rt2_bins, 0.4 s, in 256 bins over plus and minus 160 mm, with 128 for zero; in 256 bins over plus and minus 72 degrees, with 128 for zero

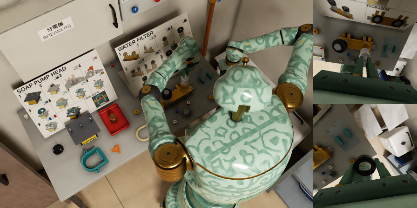R 382 -289 140, -2 0 -100, -31 -95 0, 56. L 476 -95 184, 0 1 -100, 0 -100 -1, 10. Base. Camera -229 424 1502, 42 -21 -88, -49 -87 -2

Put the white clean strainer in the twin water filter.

0 128 128 128 128 128 128 148 128 126 119 128 128 128 254 128 128 128
